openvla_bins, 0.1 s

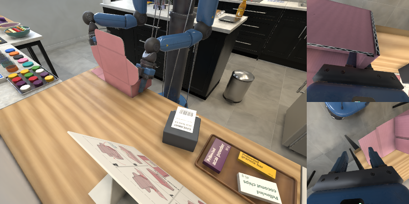R -345 -308 971, 18 87 45, 56 29 -78, 62. L -74 -67 762, -31 89 34, 77 45 -46, 14. Base. Camera 1293, 2 -74 -68

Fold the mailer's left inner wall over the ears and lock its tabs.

124 126 136 127 118 118 169 128 128 128 128 128 128 32 128 128 128
